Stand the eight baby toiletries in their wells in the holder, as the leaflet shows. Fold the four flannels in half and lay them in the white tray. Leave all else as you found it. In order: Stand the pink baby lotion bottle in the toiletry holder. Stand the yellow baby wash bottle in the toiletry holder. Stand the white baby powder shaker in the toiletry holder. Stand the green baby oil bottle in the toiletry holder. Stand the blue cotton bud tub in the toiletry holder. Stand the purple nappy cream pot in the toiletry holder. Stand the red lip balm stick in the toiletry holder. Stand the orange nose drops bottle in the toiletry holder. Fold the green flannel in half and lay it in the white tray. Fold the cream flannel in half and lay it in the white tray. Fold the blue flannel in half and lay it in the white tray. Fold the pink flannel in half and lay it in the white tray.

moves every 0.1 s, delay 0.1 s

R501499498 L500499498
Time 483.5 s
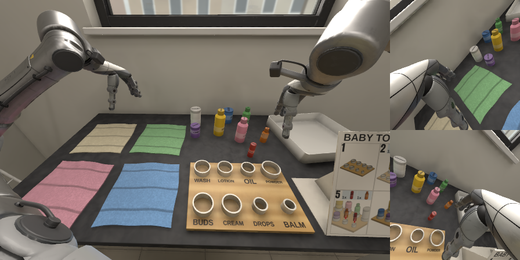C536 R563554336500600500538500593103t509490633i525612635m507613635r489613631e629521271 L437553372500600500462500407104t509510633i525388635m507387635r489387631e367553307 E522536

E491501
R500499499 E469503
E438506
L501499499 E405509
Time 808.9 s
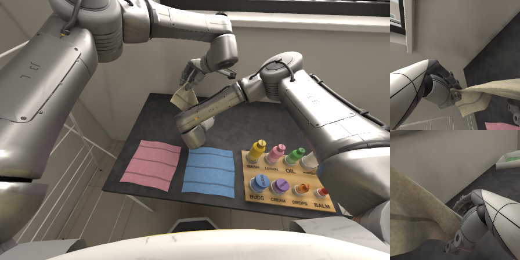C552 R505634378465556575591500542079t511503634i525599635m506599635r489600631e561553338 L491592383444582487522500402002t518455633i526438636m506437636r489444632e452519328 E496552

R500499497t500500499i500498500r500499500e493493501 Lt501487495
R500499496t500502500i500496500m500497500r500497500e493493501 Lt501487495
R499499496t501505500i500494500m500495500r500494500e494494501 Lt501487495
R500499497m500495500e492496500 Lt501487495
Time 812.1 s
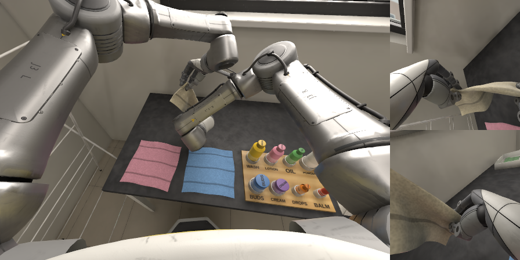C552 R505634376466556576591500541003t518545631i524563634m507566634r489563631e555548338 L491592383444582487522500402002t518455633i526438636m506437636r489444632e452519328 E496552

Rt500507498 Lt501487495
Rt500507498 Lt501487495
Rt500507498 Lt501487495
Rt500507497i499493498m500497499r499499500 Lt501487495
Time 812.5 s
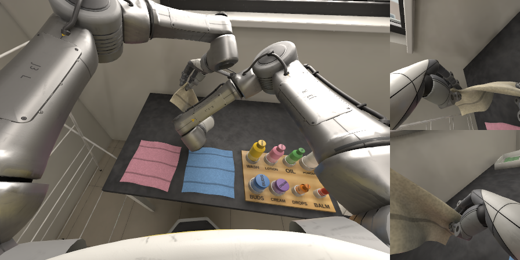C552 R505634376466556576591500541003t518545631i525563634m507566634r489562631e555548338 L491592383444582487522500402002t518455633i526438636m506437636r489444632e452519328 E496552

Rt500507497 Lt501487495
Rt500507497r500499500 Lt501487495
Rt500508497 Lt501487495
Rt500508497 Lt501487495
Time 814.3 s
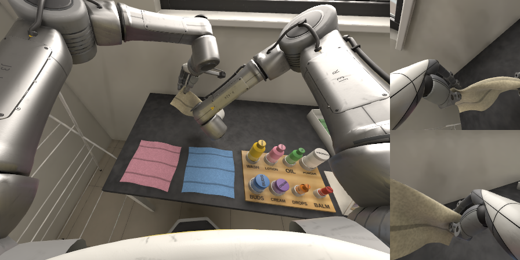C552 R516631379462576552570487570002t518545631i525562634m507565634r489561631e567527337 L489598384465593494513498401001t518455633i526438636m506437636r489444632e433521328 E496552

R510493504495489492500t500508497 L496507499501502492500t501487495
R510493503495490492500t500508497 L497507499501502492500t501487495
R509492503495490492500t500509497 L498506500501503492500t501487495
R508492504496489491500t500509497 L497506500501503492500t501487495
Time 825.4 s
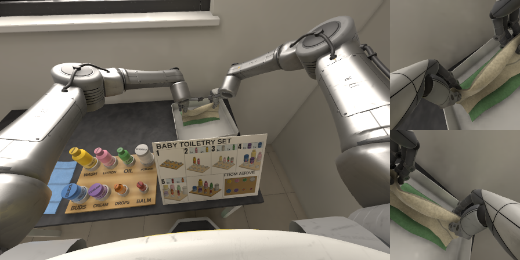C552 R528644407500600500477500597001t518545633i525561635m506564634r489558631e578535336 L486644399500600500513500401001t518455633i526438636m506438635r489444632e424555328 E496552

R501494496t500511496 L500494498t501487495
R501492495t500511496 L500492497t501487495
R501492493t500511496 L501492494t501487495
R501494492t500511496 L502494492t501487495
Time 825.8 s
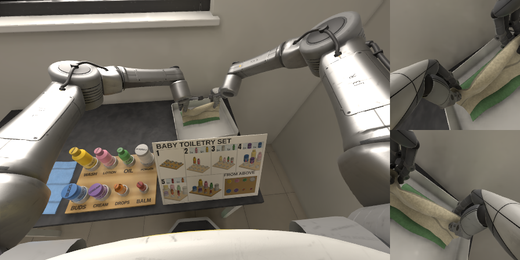C552 R529641406500600500477500597001t518545633i525561635m506564634r489558631e579532335 L486641398500600500513500401001t518455633i526438636m506438635r489444632e423553328 E496552

R501497490t500511496 L502496491499500500500t501487495
R502499488t500511496 L502498490t501487495
R501501490t500511496 L501502492t501487495
R500504495t500511496e496506502 L500505496t501487495
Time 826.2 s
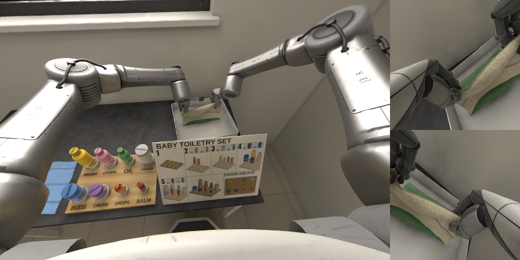C552 R530641403500600500477500597001t518545633i525561635m506564634r489558631e581530335 L487641395500600500513500401001t518455633i526438636m506438635r489444632e422552328 E496552

R499506498499500500500t500511496e494509503 L500506499t501487495
R499506499t500511496e494509503 L499506501t501487495
R499505499t500511496e495507502 L499505500t501487495
R499503499t500511496e498508501 L499503500t501487495
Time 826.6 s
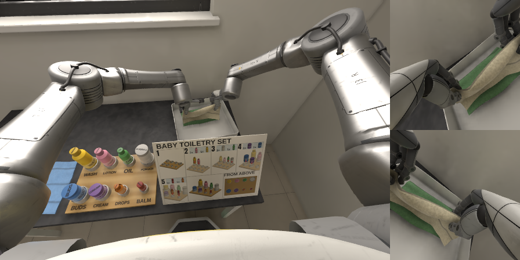C552 R530645403500600499477501597001t518545633i525561635m506564634r489558631e579532335 L487645395500600499513499401001t518455633i526438636m506438635r489444632e423555328 E496552

Rt500511496 Lt501487495
R500500498t500511496 Lt501487495
Rt500511496 Lt501487495
Rt500511496 Lt501487495
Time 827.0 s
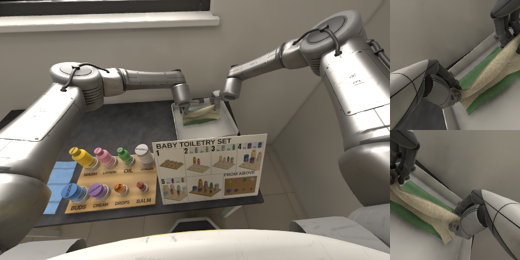C552 R530645403500600499477501597001t518545633i525561635m506564634r489558631e579532335 L487645396500600499513499401001t518455633i526438636m506438635r489444632e423555328 E496552

Rt500511496 Lt501487495
Rt500511496 L499499499t501487495
R499500499t500511496 L499500500t501487495
R498501501t500511496 L498502502t501487495
R498503504501500500500t500511496 L498503504501500499500t501487495
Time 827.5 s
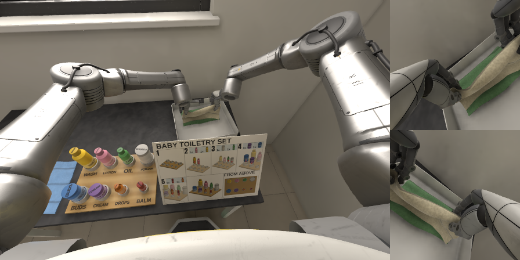C552 R529645405500600500477500597001t518545633i525561635m506564634r489558631e579533336 L486646397500600499513499401001t518455633i526438636m506438635r489444632e423555328 E496552

R498504506t500511496 L497504507t501487495
R497505507t500511496 L497505508t501487495
R497506508t500511496 L497506508t501487495
R497507508501500501500t500511496 L497507508t501487495
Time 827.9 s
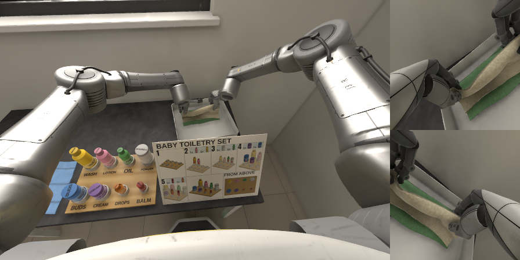C552 R528648408500600500477500597001t518545633i525561635m506564634r489558631e577538336 L485648400501600500513500401001t518455633i526438636m506438635r489444632e425558328 E496552

R497507507t500511496 L497507509501500500500t501487495
R497508507t500511496 L497508508t501487495
R497508507t500511496 L498508507t501487495
R497508507t500511496 L498508507t501487495
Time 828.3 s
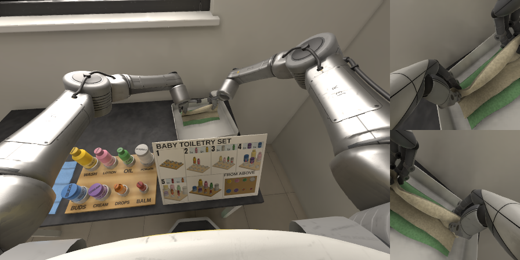C552 R527652412499600500477500597001t518545633i525561635m506564634r489558631e576545337 L484652404500600500513500401001t518455633i526438636m506438635r489444632e427561328 E496552

R497508507t500511496 L497508508t501487495
R498509506t500511496 L497508507t501487495
R498509506t500511496 L498508506t501487495
R498507505t500511496 L498507505t501487495
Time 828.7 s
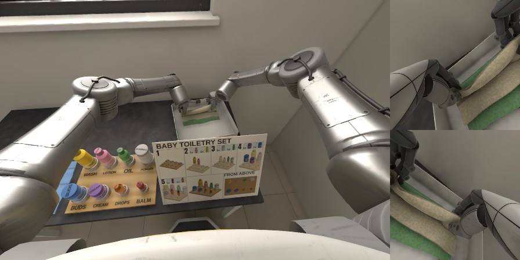C552 R526656416499600500477500597001t518545633i525561635m506564634r489558631e575553336 L484656408500600500513500401001t518455633i526438636m506438635r489444632e431565327 E496552

R499505502t500511496 L498505504t501487495
R498503501t500511496 L499503502t501487495
Rt500511496 L499502500t501487495
R499500499t500511496 Lt501487495
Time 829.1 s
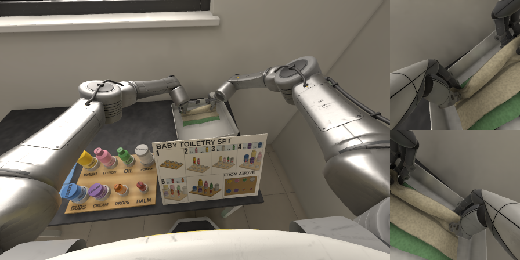C552 R526658418499600500477500597001t518545633i525561635m506564634r489558631e574556336 L483658410501600500513500401001t518455633i526438636m506437635r489444632e433567327 E496552

Rt500511496 Lt501487495
Rt500511496 Lt501487495
R499498497t500511496 Lt501487495
Rt500511496 Lt501487495
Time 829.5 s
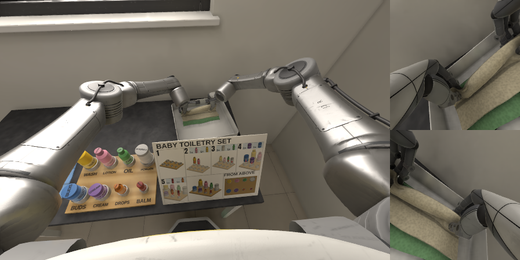C552 R526658418499600501477499597001t518545633i525562635m506564634r489558631e574557336 L483658410501600500513500401001t518455633i526438636m506437635r489444632e433567327 E496552

Rt500511496 Lt501487495
R500498498t500511496 L499499499t501487495
R499498499t500511496 L499499500t501487495
R499498500t500511496 L499498501t501487495
R498497502500500499500t500511496 L498498502t501487495
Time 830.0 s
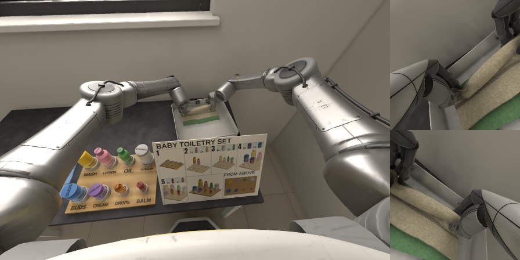C552 R526658418499600501477499597001t518545633i525562635m506564634r489558631e573557336 L483658411500600500513500401001t518455633i526438636m506437635r489444632e433567327 E496552

R498497503t500511496 L498498504t501487495
R498497504t500511496 L498497505t501487495
R499497504t500511496 L498497505t501487495
R498497503t500511496 L499497504t501487495
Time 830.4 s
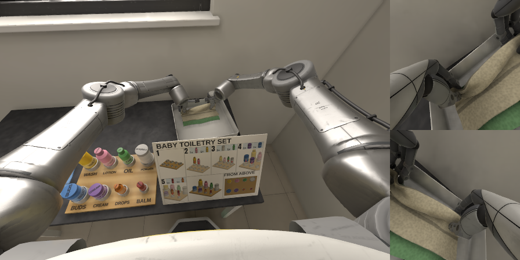C552 R526658421500600500477500597001t518545633i525561635m506564634r489558631e572559336 L482658413500600500513500401001t518455633i526438636m506438635r489444632e435568327 E496552

R498497503t500511496 L499498503500500501500t501487495
R498498501t500511496 L498498501t501487495
R499498500t500511496 L499498500t501487495
Rt500511496 Lt501487495
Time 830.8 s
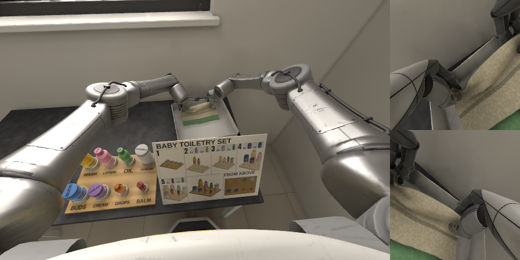C552 R525657423500600500477500597001t518545633i525561635m506564634r489558631e571561336 L482657415500600500513500401001t518455633i526438636m506438635r489444632e436568327 E496552

Rt500511496 Lt501487495
Rt500511496 Lt501487495
Rt500511496 Lt501487495
Rt500511496 Lt501487495
Rt500511496 Lt501487495
Rt500511496 L499498497t501487495
Rt500511496 Lt501487495
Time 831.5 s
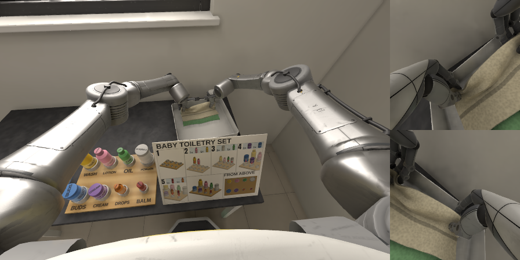C552 R525657423500600500477500597001t518545633i525561635m506564634r489558631e571561336 L482657415500600500513500401001t518455633i526438636m506438635r489444632e436568327 E496552

Rt500511496 Lt501487495
Rt500511496 Lt501487495
Rt500511496 Lt501487495
Rt500511496 Lt501487495
R499496496t500511496 L500497496t501487495
R500494493t500511496 L501495494t501487495
R501490490t500511496 L501491491t501487495
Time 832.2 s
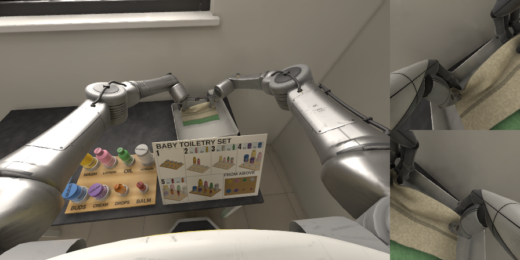C552 R525657422500600500477500597001t518545633i525561635m506564634r489558631e572559336 L482657414500600500513500401001t518455633i526438636m506438635r489444632e435567327 E496552

R501487488499500499500t500511496m500496499 L501487488t501487495
R502485485t500511496 L502484485t501487495
R502483483t500511496i499491498 L503484483t501487495
R503482482t501511496 L503484483t501487495
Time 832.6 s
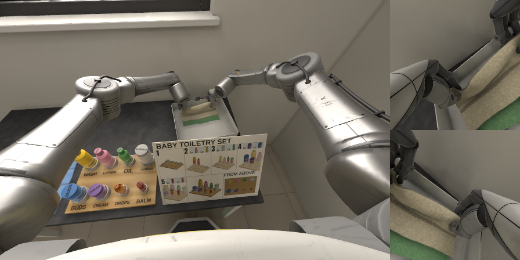C552 R526652418501600500477500597001t518545633i525561635m506563635r489558631e575549336 L483652409500600501513501401001t518455633i526438636m506438635r489444632e430561328 E496552

R503482482t501512495r500499500e504475501 L503482484499500499500t501487495
R503481483499501500500t501513495m500495498 L504481484t501487495
R501481483t501513495i498491496 L503481485499501500500t501487495
R502481483t501513495r500499500 L503481486t501487495
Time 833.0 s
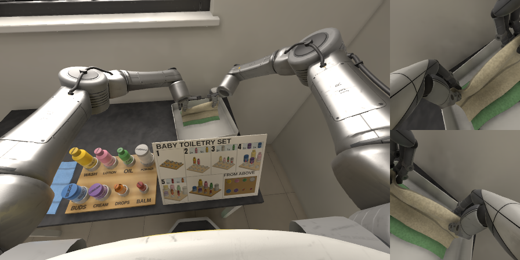C552 R528645411500600500478500597001t518544633i525560635m506562635r489558631e577536336 L485645403500600500513500401001t518455633i526438636m506438635r489444632e425555328 E496552

R502481483t501513496 L503482485t501487495
R503484482t501513495e508485496 L503484484t501487495
R504487480t501513495e513492496 L503487483t501487495
R503491481t501512495e514497496 L504492483t501487495
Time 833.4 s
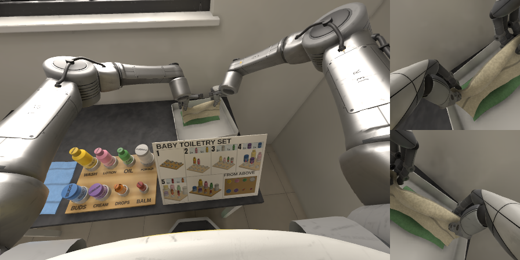C552 R529637404500600500478500597001t518544633i525561635m506563635r489557631e581527334 L487637396500600500512500401001t518455633i526438636m506438635r489444632e421549328 E496552

R503495483t501512495 L503495484t501487495
R502499486t501512496 L502498487t501487495
R500499490t501513496 L502498491t501487495
R499499494t501513495 L501499494t501487495
